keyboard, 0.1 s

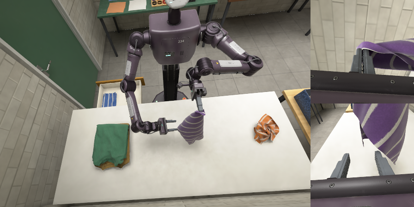R 57 1021 335, 94 31 14, 15 0 -99, 51. L 168 682 302, 6 6 -100, -1 100 6, 2. Base. Camera 2014, -8 89 45, 100 9 0

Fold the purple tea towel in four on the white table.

L> x1
